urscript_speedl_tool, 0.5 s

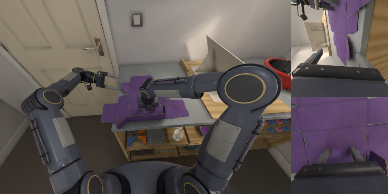R 11 543 392, -2 98 21, 100 0 9, 70. L -203 484 564, 92 37 8, -38 92 12, 110. Base. Head -4 48. Camera 559, 0 74 67, 100 0 0

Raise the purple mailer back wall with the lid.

speedl(in_tool([0.001, 0.000, 0.000, 0.00, 0.00, 0.00]), a=5) # right
rq_move(92) # right
speedl(in_tool([-0.011, 0.011, 0.017, 0.05, -0.01, -0.23]), a=5) # left
rq_move(0) # left
set_base([0.000, 0.000, 0.000])
set_head([0.00, 0.00])
